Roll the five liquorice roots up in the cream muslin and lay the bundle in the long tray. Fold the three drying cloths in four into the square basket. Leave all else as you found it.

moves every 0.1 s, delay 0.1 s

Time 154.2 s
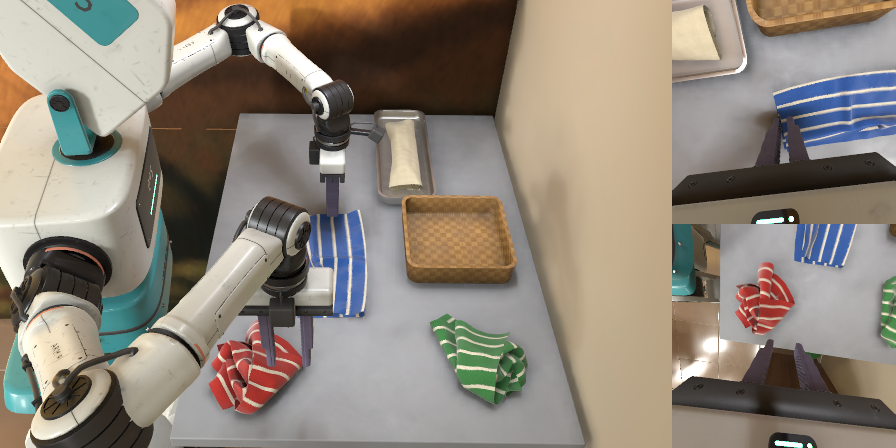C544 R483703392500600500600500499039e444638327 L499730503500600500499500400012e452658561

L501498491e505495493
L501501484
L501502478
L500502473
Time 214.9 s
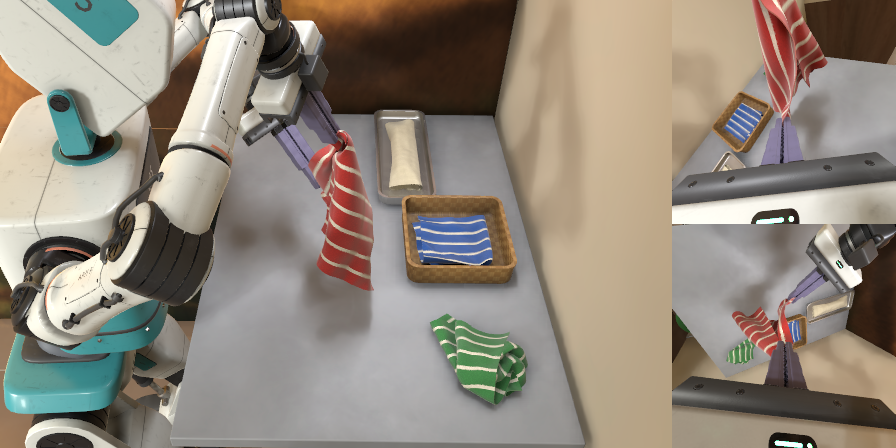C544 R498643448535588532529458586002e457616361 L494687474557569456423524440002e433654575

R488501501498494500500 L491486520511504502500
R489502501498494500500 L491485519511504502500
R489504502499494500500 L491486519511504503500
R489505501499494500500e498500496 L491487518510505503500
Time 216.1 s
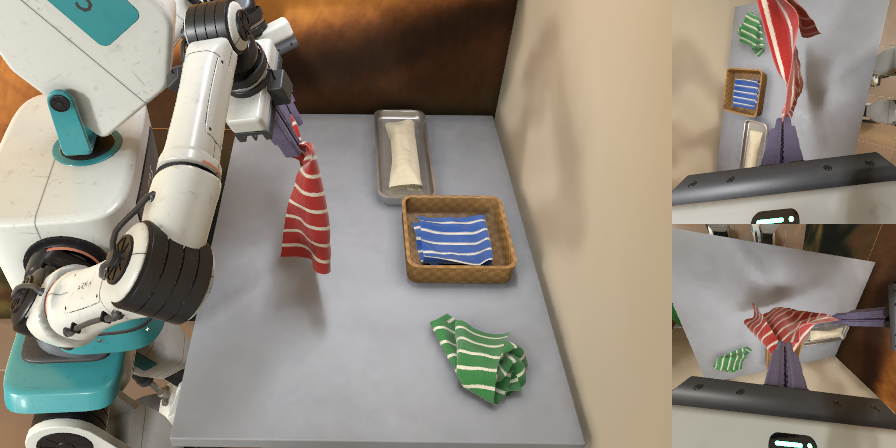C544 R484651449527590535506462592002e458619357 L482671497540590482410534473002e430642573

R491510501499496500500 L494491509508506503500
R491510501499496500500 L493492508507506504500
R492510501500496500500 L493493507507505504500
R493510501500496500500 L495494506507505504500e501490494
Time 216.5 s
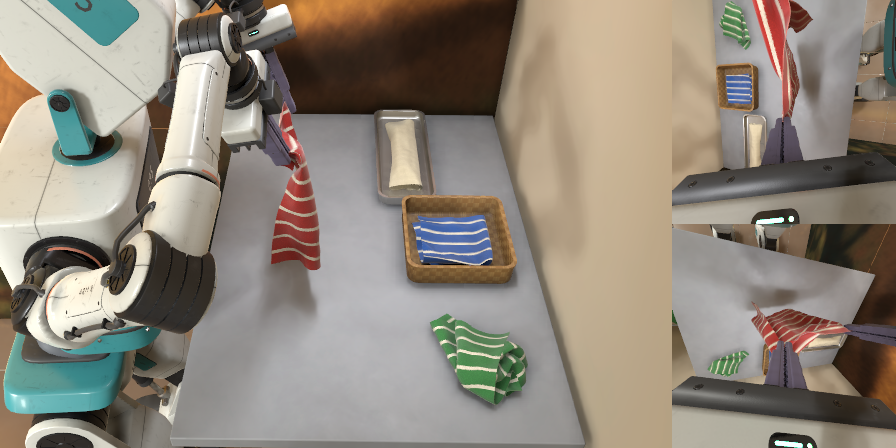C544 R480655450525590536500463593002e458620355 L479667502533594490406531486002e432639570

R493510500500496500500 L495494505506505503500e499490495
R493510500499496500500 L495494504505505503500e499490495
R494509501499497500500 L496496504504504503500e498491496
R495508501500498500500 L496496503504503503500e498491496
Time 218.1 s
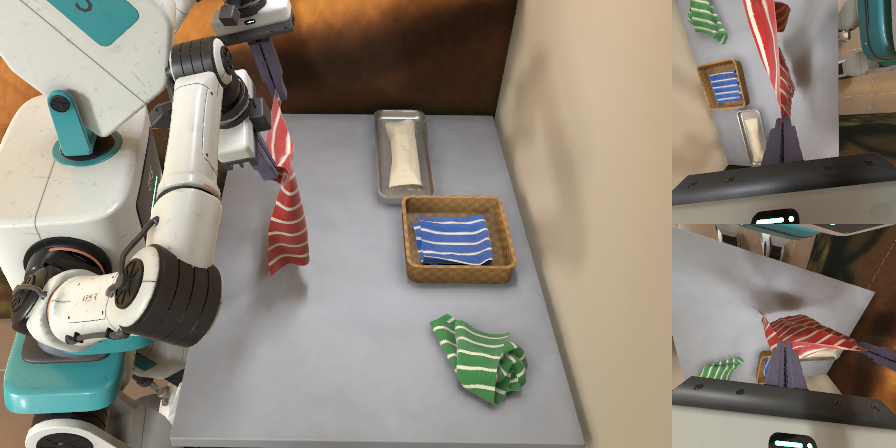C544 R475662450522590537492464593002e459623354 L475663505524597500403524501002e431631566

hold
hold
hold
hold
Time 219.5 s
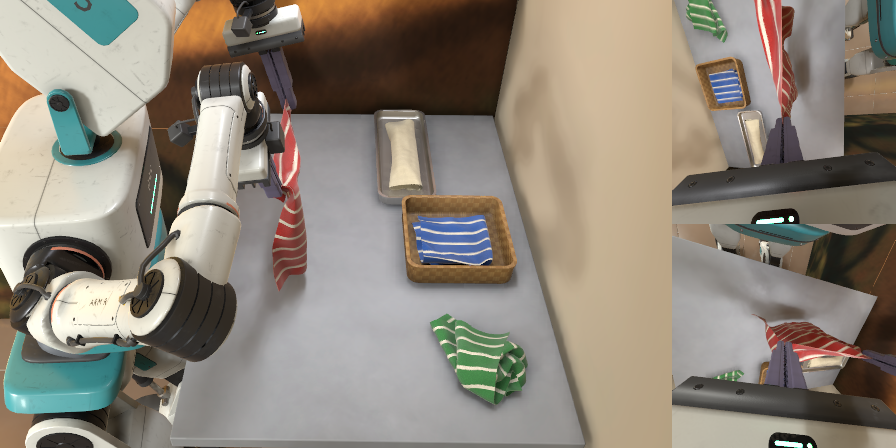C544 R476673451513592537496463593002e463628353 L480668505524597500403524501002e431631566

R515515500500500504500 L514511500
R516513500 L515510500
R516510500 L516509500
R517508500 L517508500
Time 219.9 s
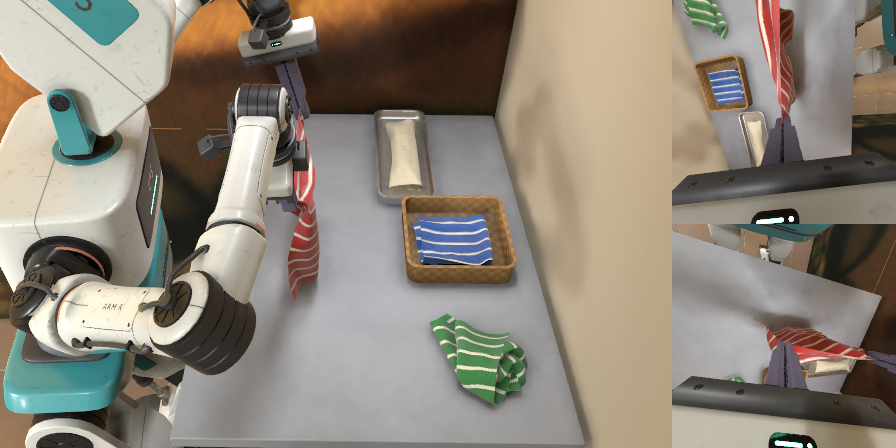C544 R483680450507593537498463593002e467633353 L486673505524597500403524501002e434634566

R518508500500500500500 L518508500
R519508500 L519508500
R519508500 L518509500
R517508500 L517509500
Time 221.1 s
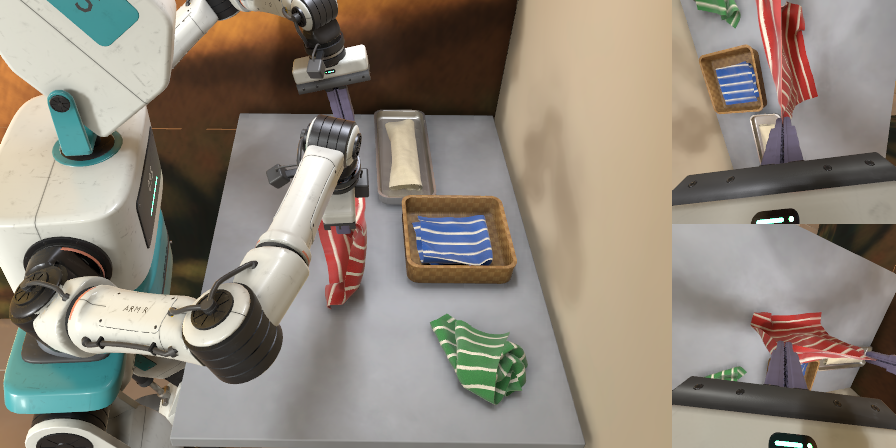C544 R505692450507593537498463593002e473641356 L508686505524597500403524501002e445639560

R514514500 L514514500
R512515500 L512515500
R511515500 L511515500
R510516500 L510516500
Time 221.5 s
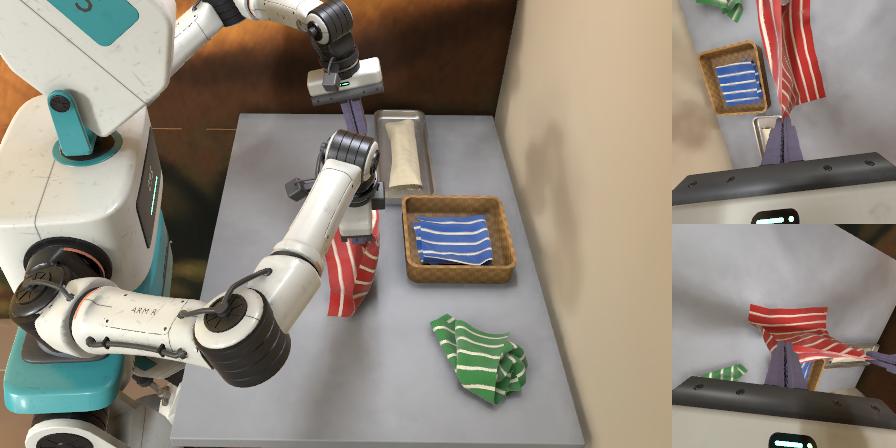C544 R511699450507593537499463593002e475645358 L514693505524597500403524501002e448641559

R509516500 L509517500
R508517500 L508517500
R507517500 L507516500
R506514500e502505501 L506514500
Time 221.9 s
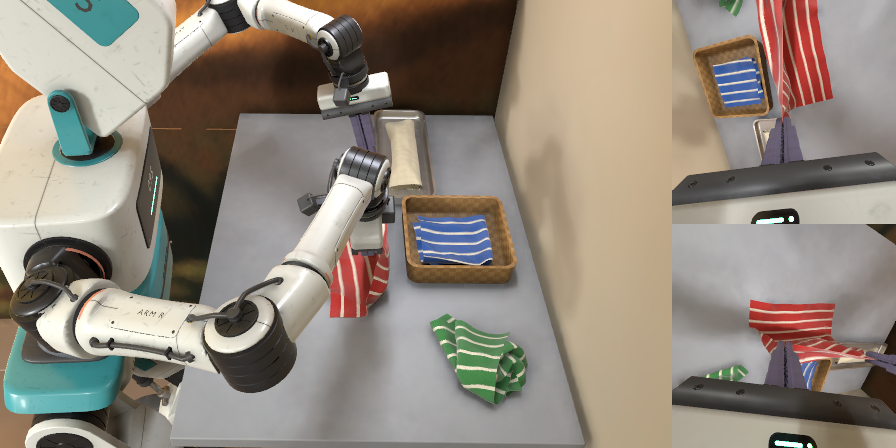C544 R515707450507593537498463593002e477650359 L519701505524597500403524501002e451645558

R505511500e501502501 L504512500
R502506500 L502506500
hold
hold
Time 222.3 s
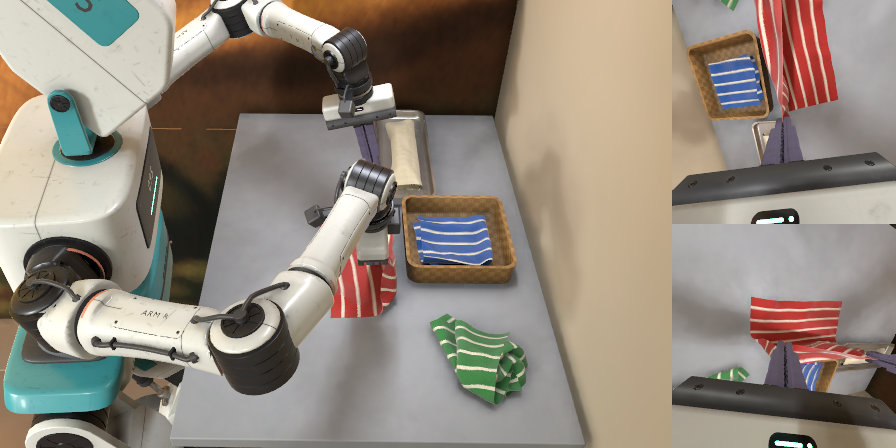C544 R517711450507593537498463593002e477650359 L520705505524597500403524501002e451647558

hold
L500500500
hold
R499502499500499500500 L496502499500500499500
R497504499 L492504499500499498500
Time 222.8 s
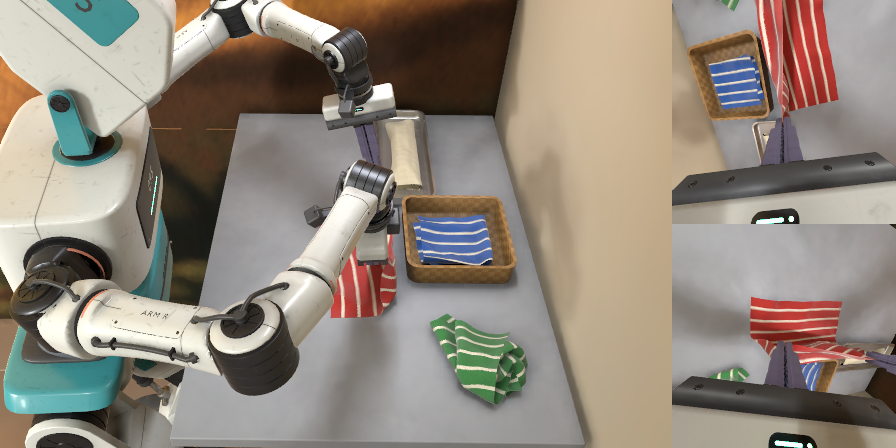C544 R517711450507593537498463593002e477650359 L520705505524597499403524501002e451647558

R496505499499499500500 L489506499500499497500
R495506499 L488507499500499497500
R494507499499499500500 L488507499500499497500
R494507498499499499500 L488507499500499497500
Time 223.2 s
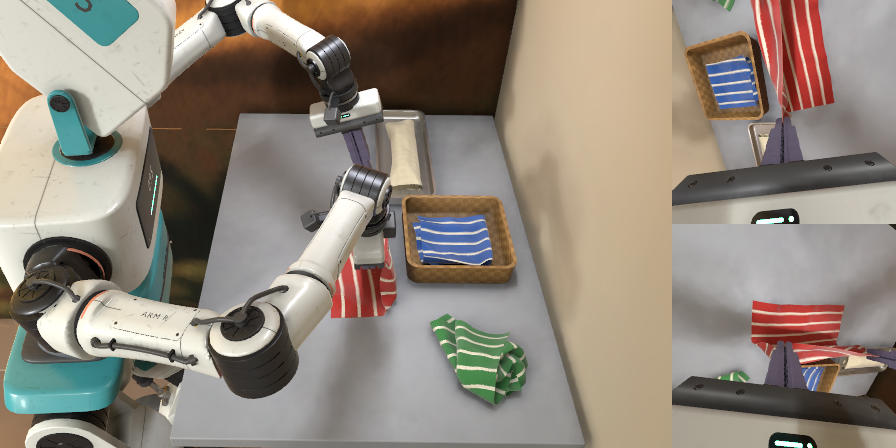C544 R515713450507593536497464593002e477651358 L515707504529596500404529499002e448647561

R493508498498499499500 L487509498499499497500
R492508498498499500500 L486510498499499497500
R491509499498498500500 L486511499500499496500
R491509498 L486511498500499496500
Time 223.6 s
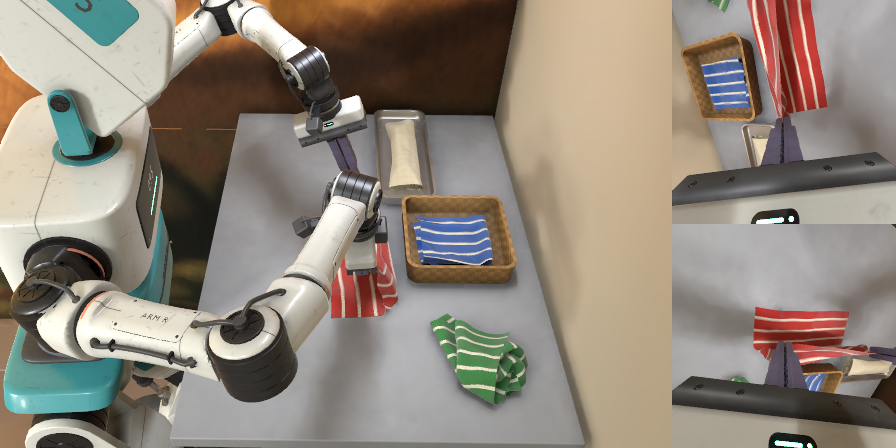C544 R512717449507594534495466594002e477652357 L510711503534594500406534497002e445649565

R490509498499499500500 L487512498499499496500
R491509498499499499500 L487512498499499496500
R491510498498498499500 L488513498499499496500
R491510498 L489513498499499496500
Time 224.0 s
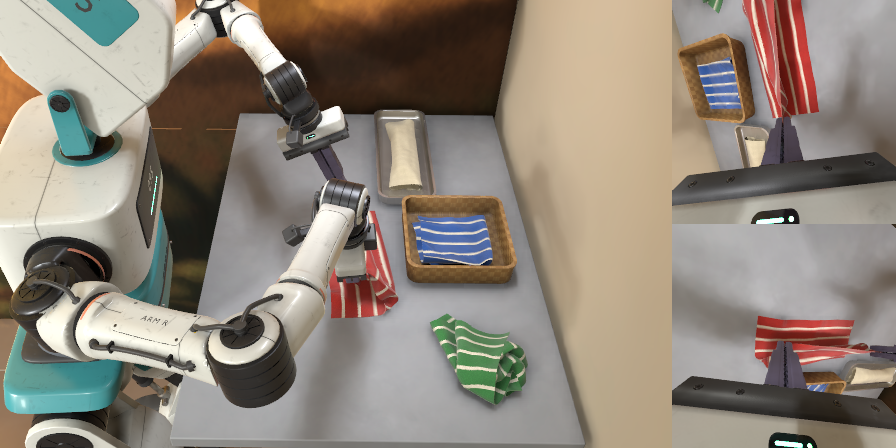C544 R507721448507594533493468594002e477652356 L504717502540591499409540495002e442652569

R491510498498499500500 L490514498500499497500
R491510498498499500500 L490513498500499496500
R493510499498499500500 L492513498499499496500
R494509499499498500500 L493513499499499496500
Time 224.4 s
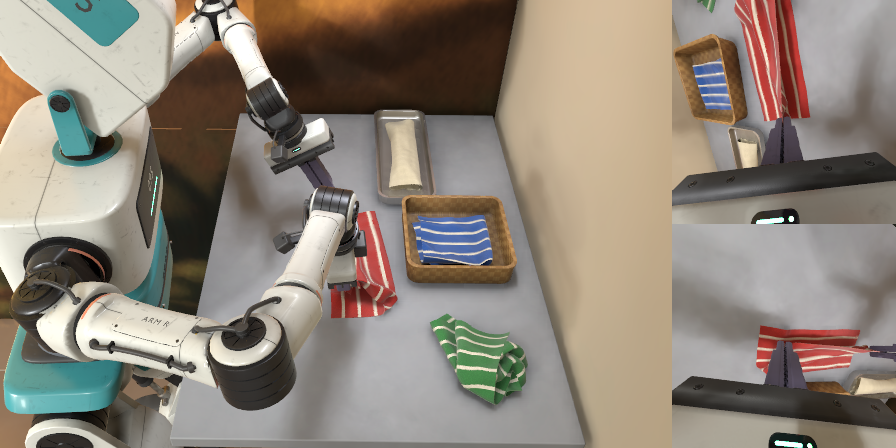C544 R503726447507595530491471595002e477654356 L499723501546589499412546493002e439656571

R494510499499498499500 L495513499500499497500
R495510498e500499501 L496513498500499497500
R496510499499499500500 L497513498500499497500
R497509499 L497513499499499497500
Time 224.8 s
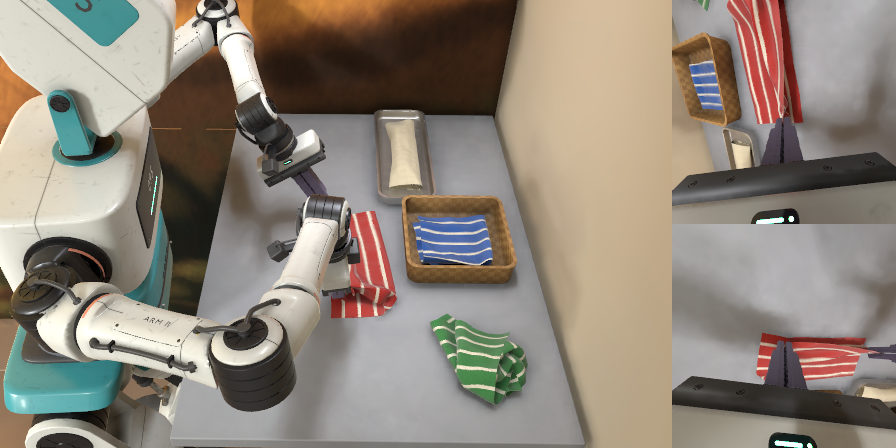C544 R501730447507596529489472595002e477654356 L497728501550587500414550492002e440658572

R498509499499500500500 L498511499
R499506499 L498508499500500498500
R499503500 L499504499
hold
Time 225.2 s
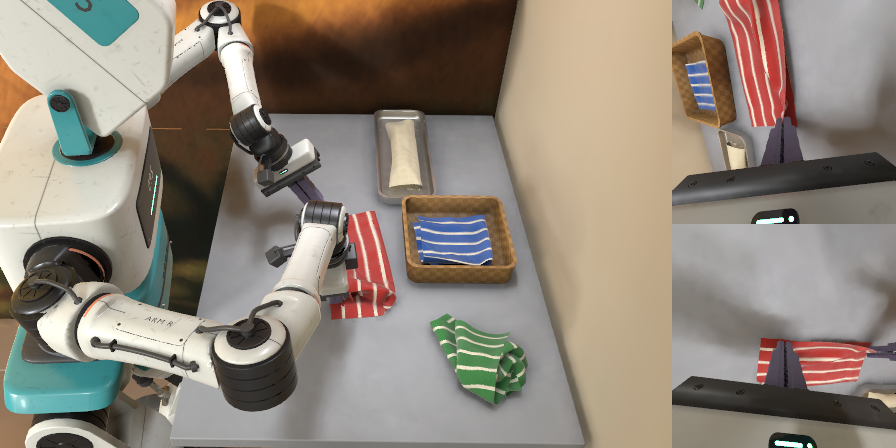C544 R500733447507596528489473596002e477655357 L496732501553585500416553491002e440661572

hold
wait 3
R500498499496500500500
R500496499492500500500 L500499500500499501516
R500494499489500500500 L499498500500499502500
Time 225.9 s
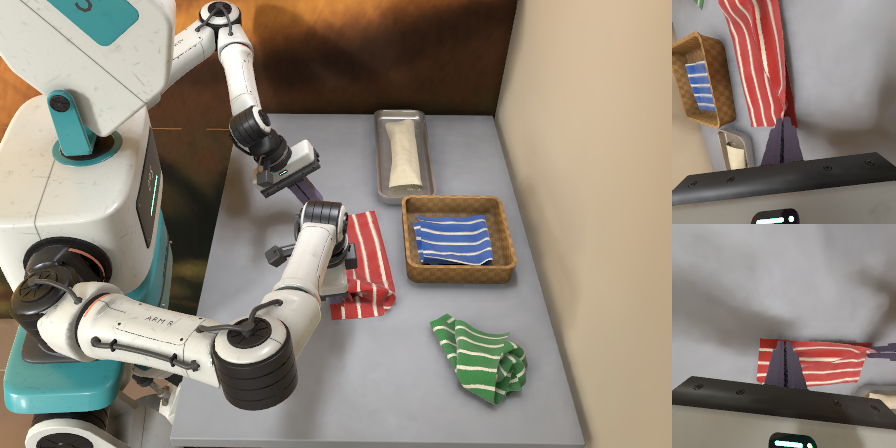C544 R500733446507596526489475596002e478654358 L496733500553585500416553491002e440662572

R499493499488501500500 L499498500500500502500
R499493499488501499500 L499498500500500502500
R499494499489500499500 L500499500500500502500
R500495499492500500500 L499499499500500502500
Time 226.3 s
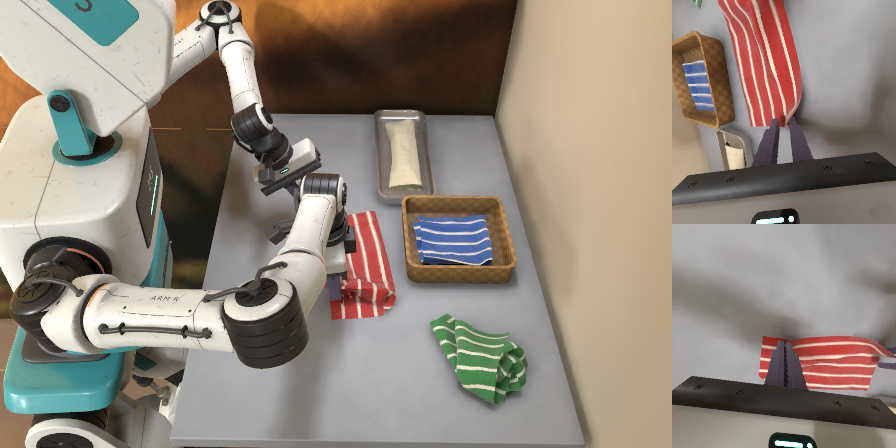C544 R500730446507599509490492599002e480649368 L496732500551586500414550490018e441661571

R500497498495501501517 L498499499500500502500
R500499498 L496499499500500502500
R500500497499500500534 L494499500500500502500
R500500497 L491499500500500502500
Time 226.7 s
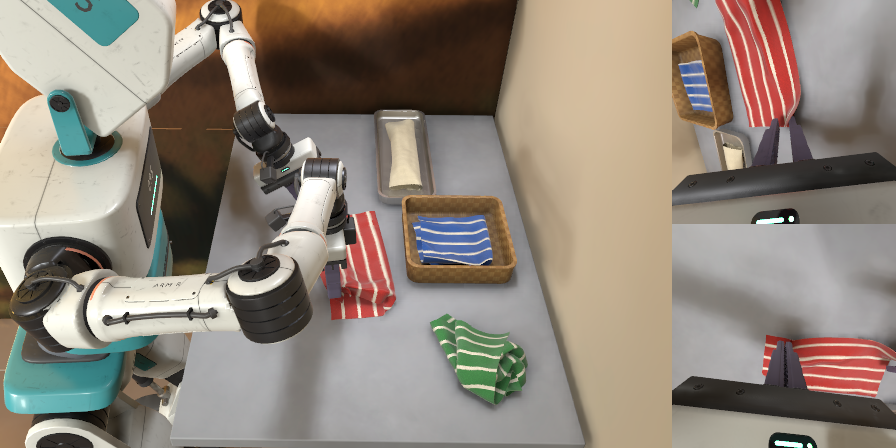C544 R500729446507600500491500600002e481647373 L495731500548588500413547490018e441660571

R500500497501500499500 L489499500500500502500
R500500496 L489499499500500502500
R500500495501500500500 L490499499500500503500
R500500496 L491495501e496493502
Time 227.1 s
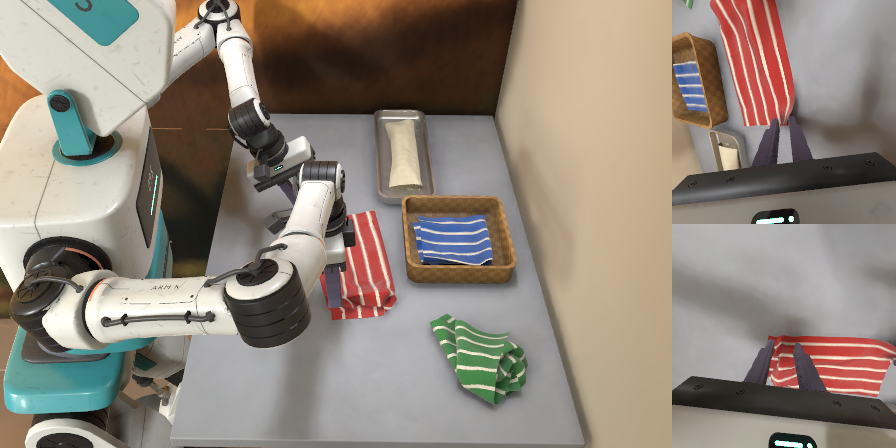C544 R500729444507600501491500600036e480647371 L491731500545589500411545490018e440659572

R500500496501500500500 L493490502500500502500
R500499495501500500500 L494485502500500502500
R500498495501500500500 L496482502500500502500
R500498496 L497483503
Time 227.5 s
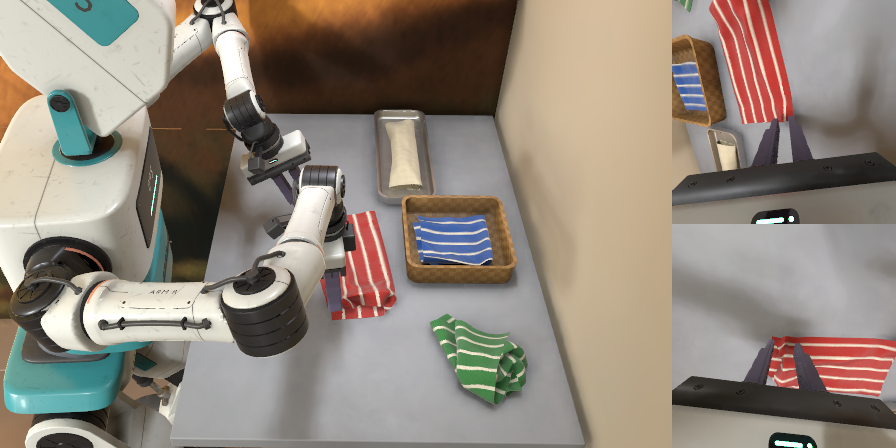C544 R500729442507600502491498600036e480647368 L487727500542591500410542490018e438656572

R500499496501500500500 L497486503500500501500
L498492501
hold
hold
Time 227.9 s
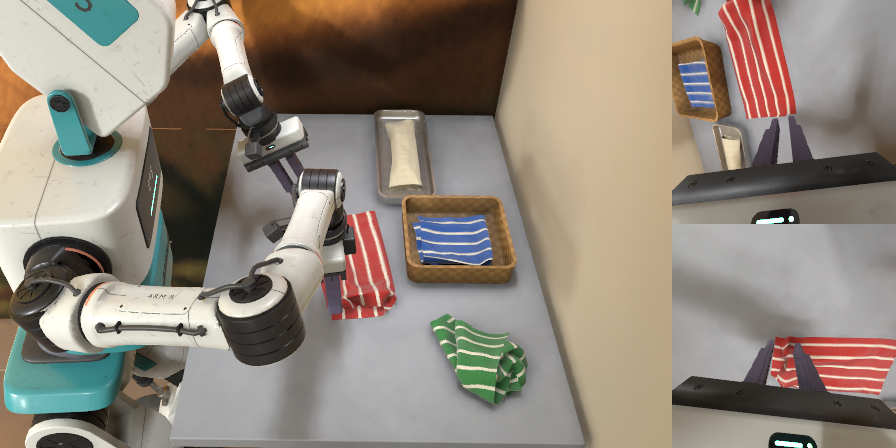C544 R500728440507600504490497600036e479647366 L486721501541591500409541490018e436654573

hold
R501494497500504501500 L501500498498497501503
R502488494500508501500 L503498496497493502504
R504484492501510500500 L505497495496491503500
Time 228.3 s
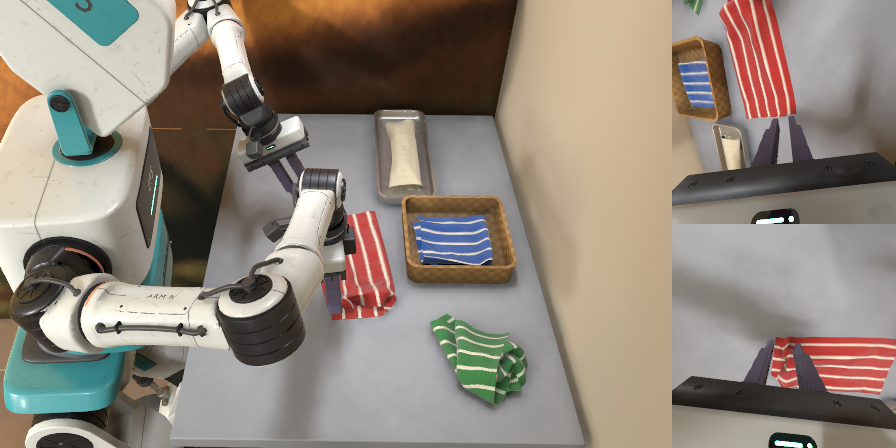C544 R500727440507600503493497600036e479647366 L486721501540592500409540488018e436654573

R504484492501511501500 L505497495496490503500
R504485492500512501500e495490495 L505497495496489503500
R504487491500513501497e495490496 L505497495496489503505
R506490491500514501500 L505498494496488503500
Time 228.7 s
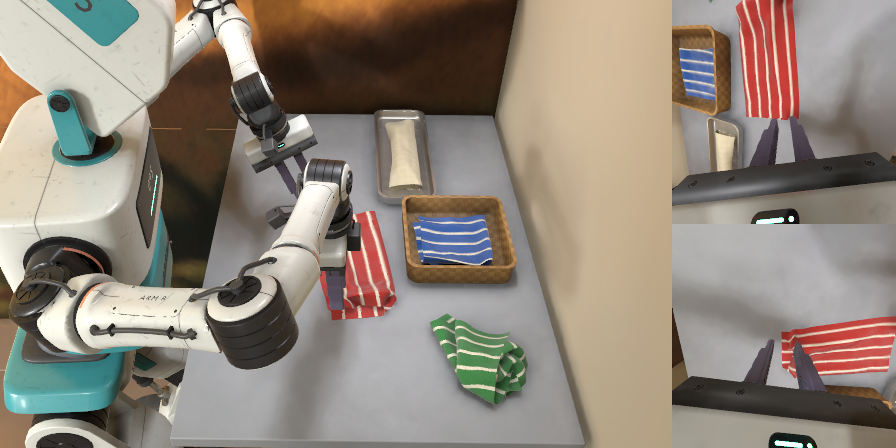C544 R502720436506600503512496599036e476642362 L489719499535594500411534470027e441653569

R507492492500514501500 L506498493496487503500
R509493492501515501500 L507498493495487503500
R510494492501515501500 L507499493495486504504
R512494491500516501500 L506500493496486504500e509495491
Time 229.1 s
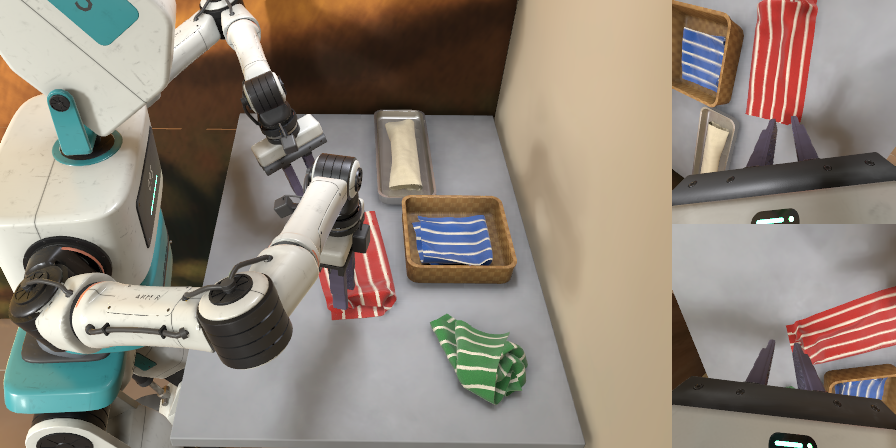C544 R505716433505600503531496595033e475642361 L491719496531595500416528453027e444652567

R514494491500516501500 L507501492496486504500
R515494491500516501500 L507502491496485504500
R515494491500517501500 L507503491496484504504
R516495491500517501500 L507503490496484504500
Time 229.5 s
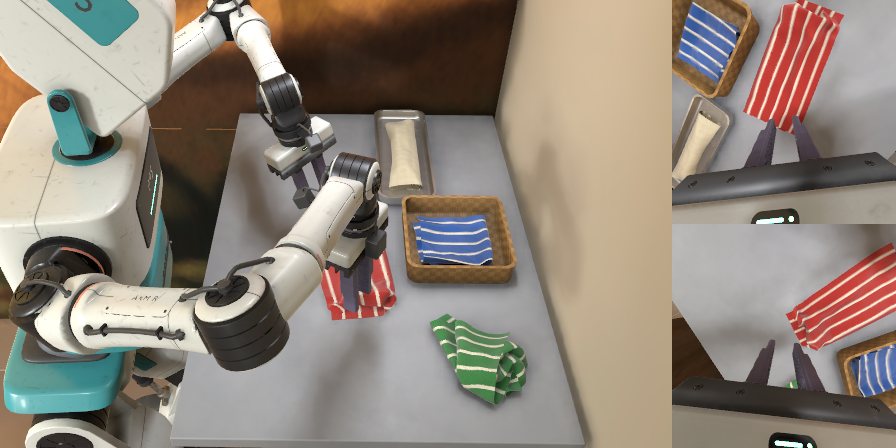C544 R510714429504600502553496584033e475641360 L494719493525597500427519434031e449651562

R517495492500517500500 L507504489497485504500
R518495492500517500500 L507505489497485504500
R519495491500517501497e500496505 L507506489497484504504
R519496491500516501500 L506506488497485503500
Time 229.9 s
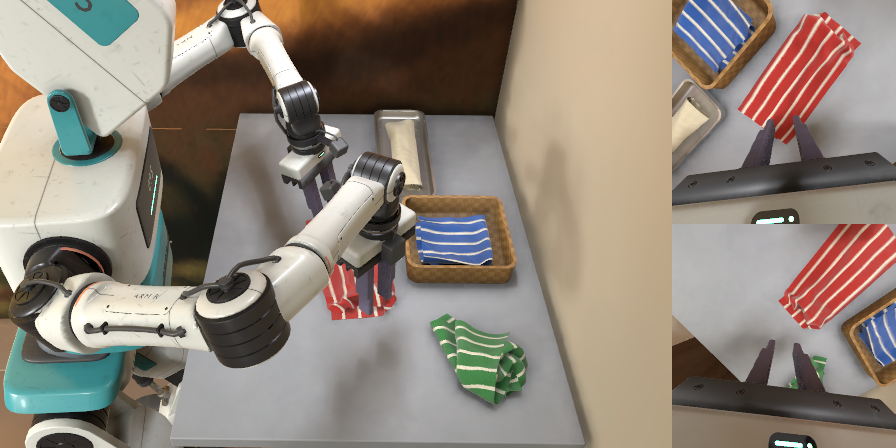C544 R518711425503600501574497568033e475641361 L497721488518598500444511418035e454651556

R518496492500516500500 L506506488498485503500
R518496492500516500500 L507506488498485504500
R519496492500516500500 L507507488498486504505
R518497492500515500500 L506508488498486503500
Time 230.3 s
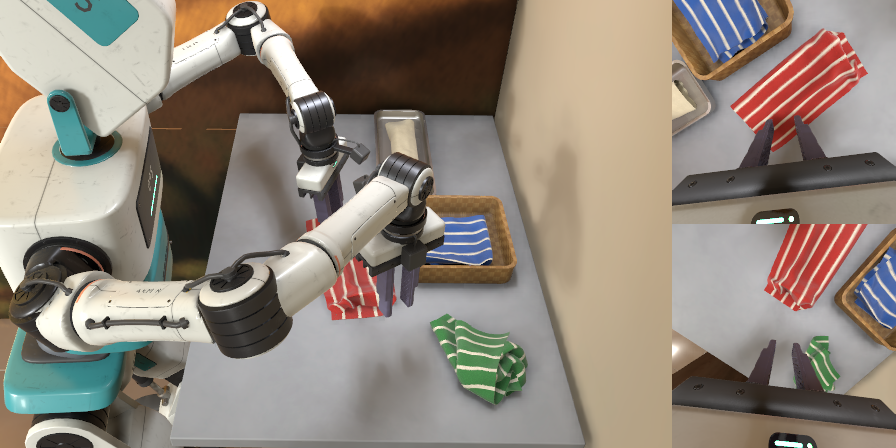C544 R527709420502600501590498544030e476640364 L500724482511599500467504406044e460653549

R517497493500514500500 L506507489499486503500
R517497493500514500500 L506506489499487503500
R516497493500513501500 L505506489499488503504
R515497494500512501500 L505507490499489503500
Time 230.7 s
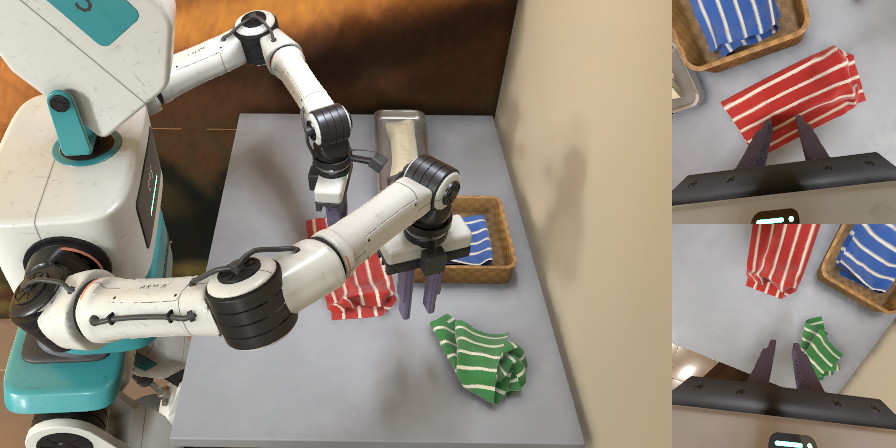C544 R534708418501600501597499526030e477641367 L503727478507600500485501401044e463654544

R514497494499511500500 L505506491499490503500
R513498495499510500500 L504505492500490502500
R512498495500509500497 L503504493500491502504e504498490
R510498496500508500500 L503504493500493502500
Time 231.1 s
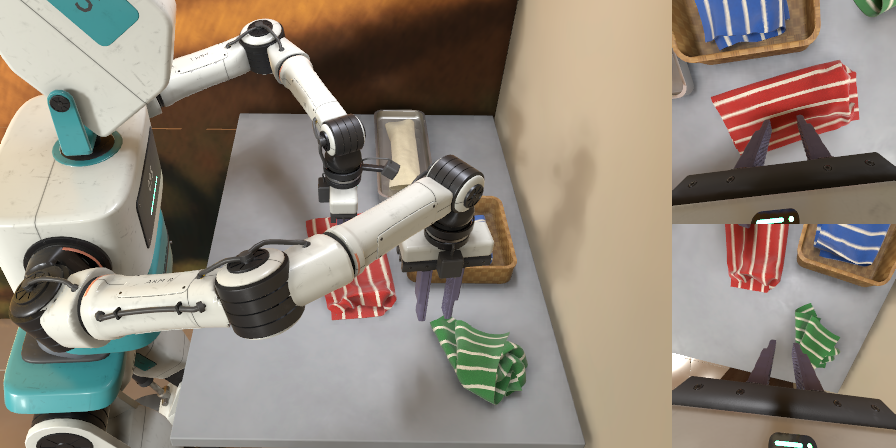C544 R541707415500600500600500507030e479643372 L505729473502600500503500400052e467655537

R507498496500507500500 L504503494500494501500
R504499498
R502499500500501499500 L500500499500499500500
hold
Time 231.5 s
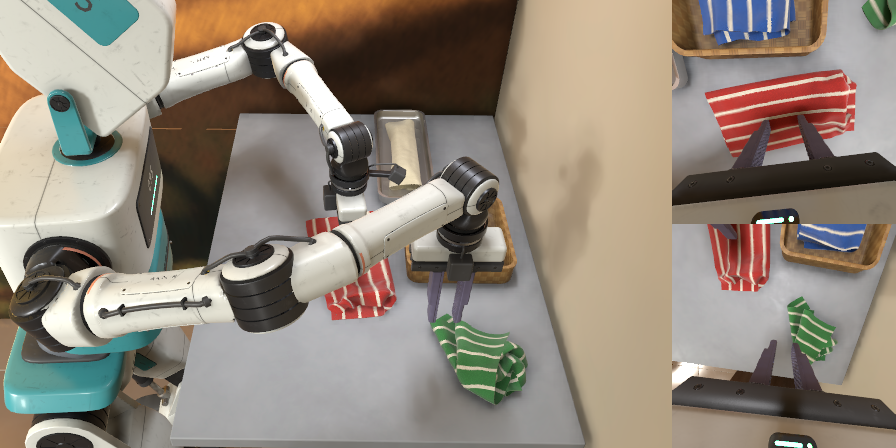C544 R543706413499600501600501499027e480643374 L506731471500600500510500401052e468656535

hold
hold
hold
L500504501
L500507501
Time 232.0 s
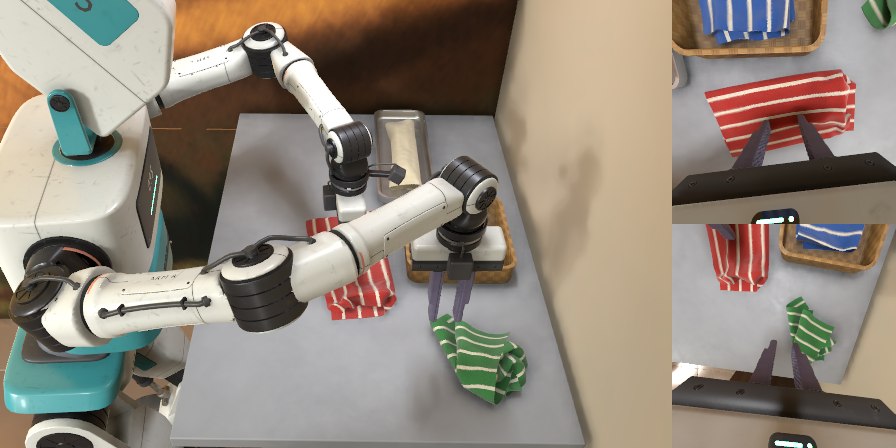C544 R543706414500600500600500499027e479643374 L506731471500600500510500401052e468656535

L500508501
L500508501
L500506500
L500504500
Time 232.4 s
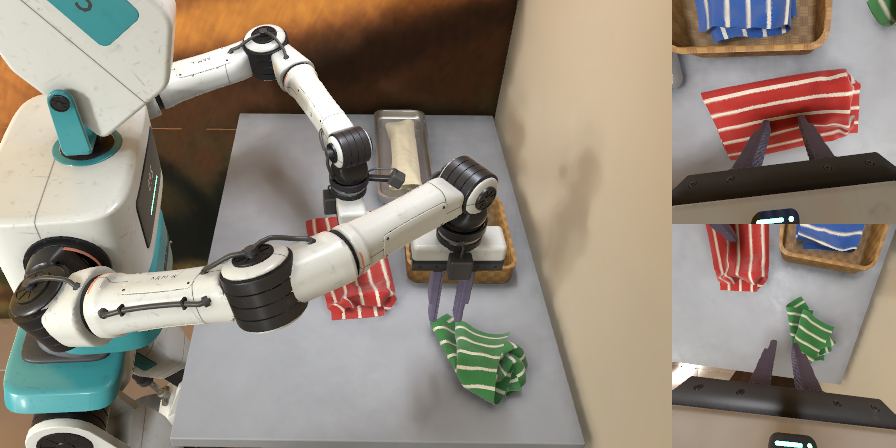C544 R543706413500600500600500499027e479643374 L506734471500600500510500401052e468657535

L500503500
L500502500
L501501500
L502501500
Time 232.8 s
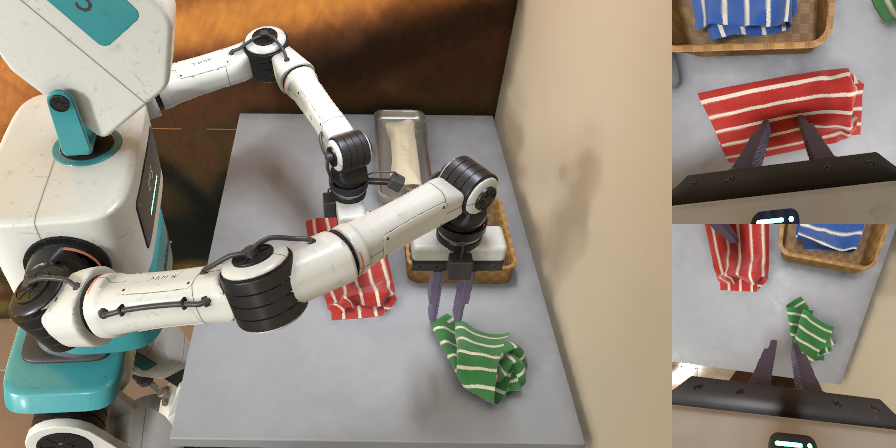C544 R543706414500600500600500499027e479643374 L506735471500600500510500401052e468658535

L503500500
L505500501
L506501501
L506500500
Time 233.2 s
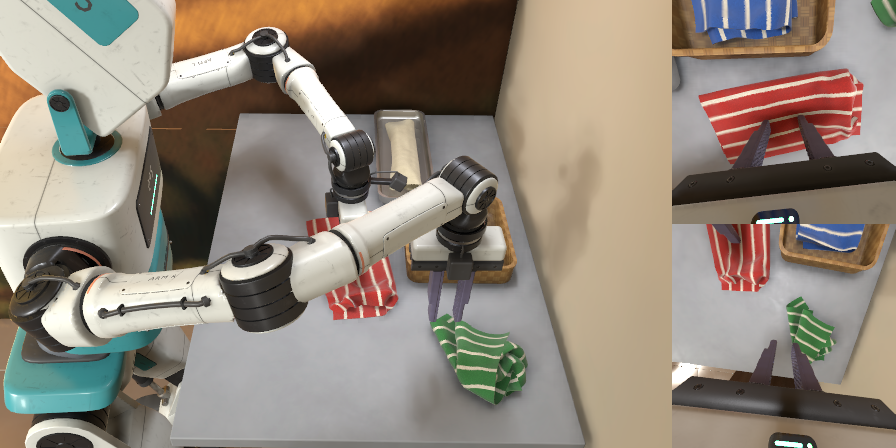C544 R543706413500600500600500499027e479643374 L507735472500600500510500400052e468658535

L505500500
L505501501
L505500501
L504500501
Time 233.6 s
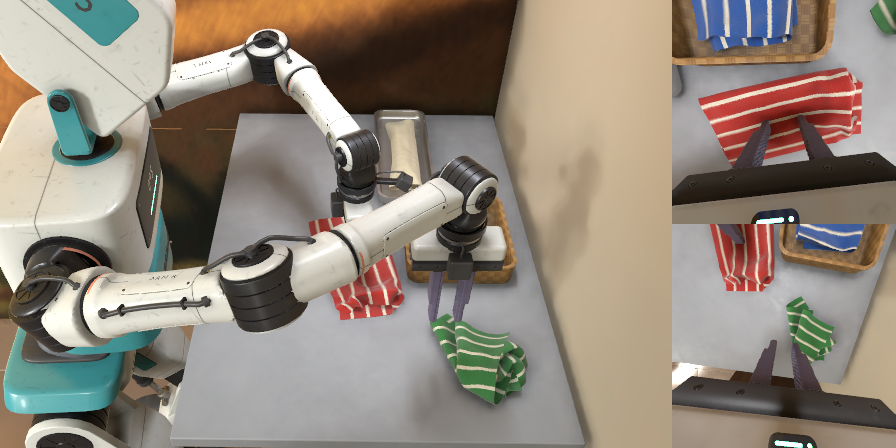C544 R543706413500600500600500499027e479643374 L509735472500600500510500400052e469659534

hold
hold
hold
L502498500500499500500
L503497500500497500500
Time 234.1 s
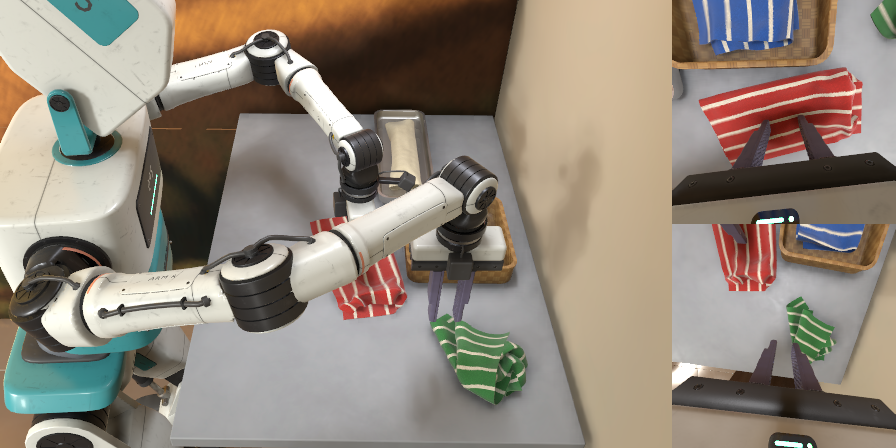C544 R543706414500600500600500499027e479643374 L510735472500600500510500401052e469659534

L504497500500497500500
L503499500500497500500
L503501500500497500500
L503503501500498500500
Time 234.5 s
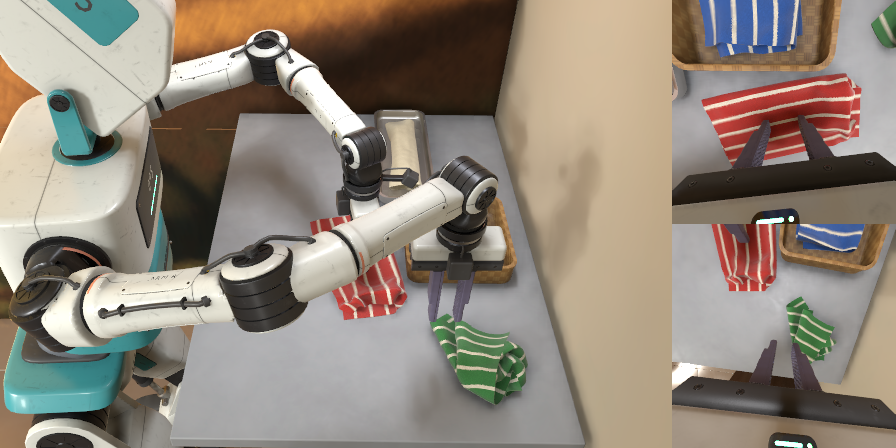C544 R543706414500600500600500499027e479643374 L512734472500600500514500401052e469658533

L501504501
L500504500
hold
L500502500500500500495
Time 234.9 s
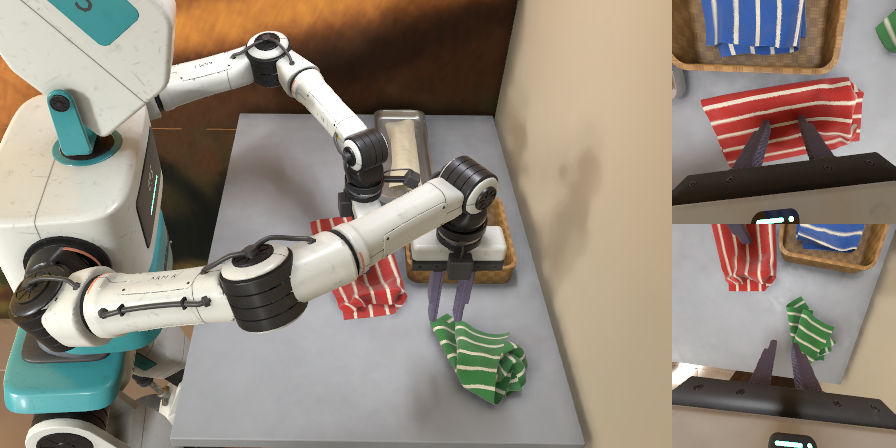C544 R543706414500600500600500499027e479643374 L512735472500600500516500401052e469659533

R500501500
hold
hold
hold
hold
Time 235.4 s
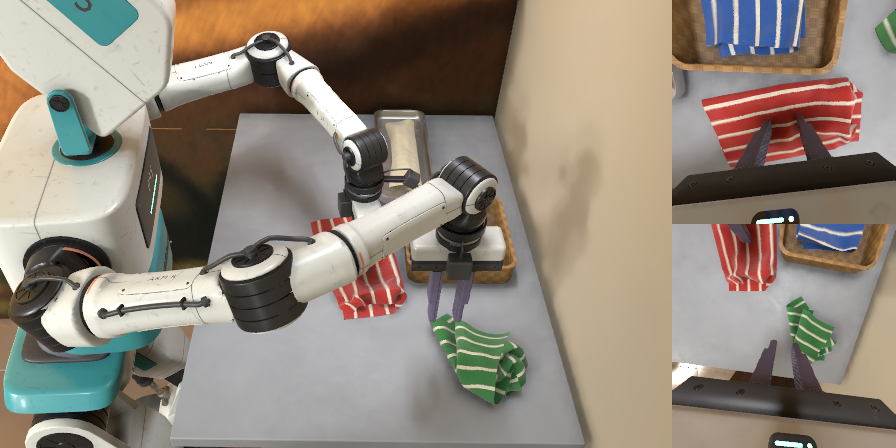C544 R543706413500600500600500499027e479643373 L513735472500600500516500401047e469659533

L500502500500500500496
hold
L500502500500500500496
hold
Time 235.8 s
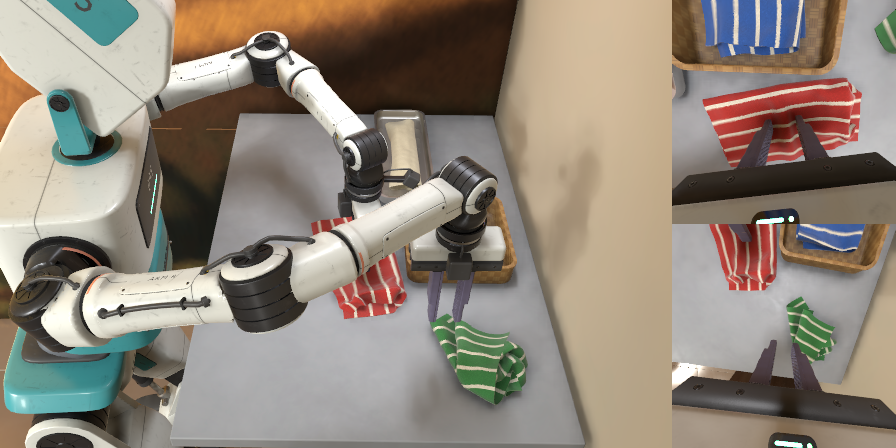C544 R543706414500600500600500499027e479643373 L513735472500600500516500401039e469659533

L499502500500500500496
hold
hold
L500502501500500501496
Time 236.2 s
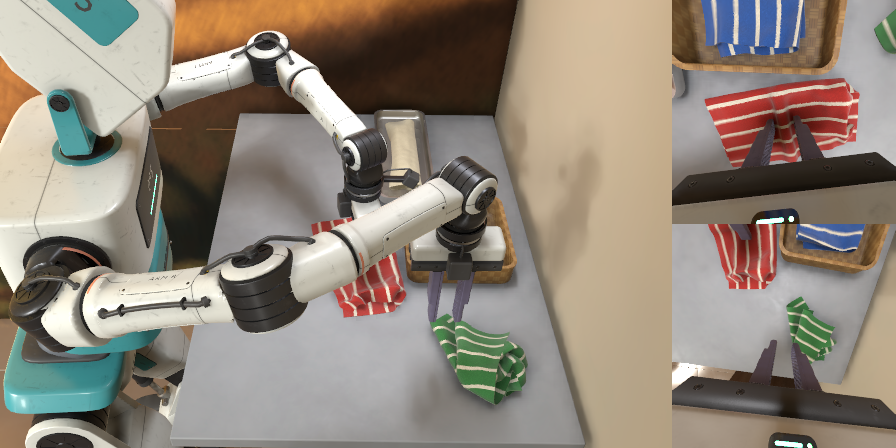C544 R543706414500600500600500499027e479643373 L513735472501600500516500401036e469659533

hold
hold
hold
L500502500501500500496
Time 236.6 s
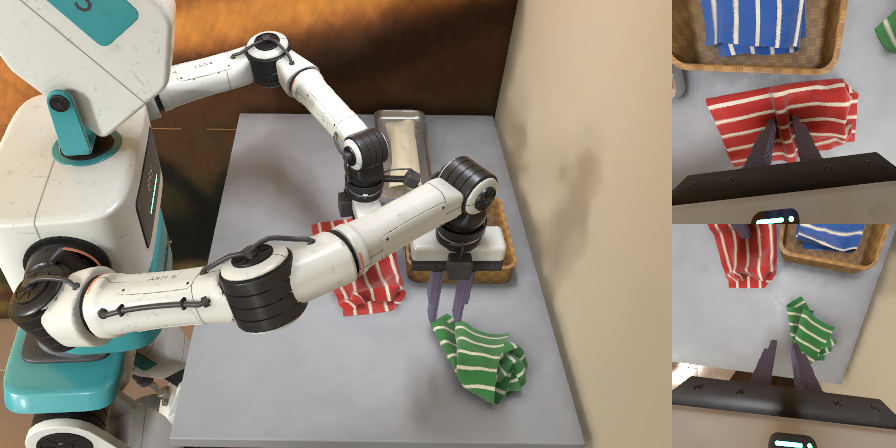C544 R543706413500600500600500499027e479643373 L513735472500600500516500401032e469659533

hold
hold
hold
L499502500500500500495
